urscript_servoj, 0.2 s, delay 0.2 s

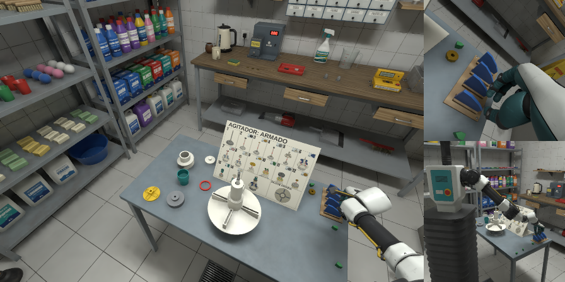R joints -9 49 65 25 -35 43, 317 -673 92, -4 -4 -100, 71 -70 0, 14, tips 15 32 124, 24 62 125, 6 61 125, -10 40 66, -21 39 60. Torso joints 455. Base. Head -18 42. Camera 69 -33 845, 71 -23 -67, -31 -95 0
servoj([-0.1656, 0.8469, 1.1394, 0.4307, -0.6115, 0.7562])
rq_move(217)
set_thumb([0.015, 0.032, 0.124])
set_index([0.024, 0.062, 0.125])
set_middle([0.006, 0.061, 0.125])
set_ring([-0.010, 0.040, 0.066])
set_little([-0.021, 0.039, 0.060])
set_torso([0.455])
set_base([0.000, 0.000, 0.0000])
set_head([-0.3131, 0.7340])

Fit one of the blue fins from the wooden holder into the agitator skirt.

servoj([-0.0253, 0.7440, 0.9608, 0.3853, -0.5558, 0.6500])
rq_move(216)
set_middle([0.007, 0.061, 0.125])
set_ring([-0.010, 0.040, 0.067])
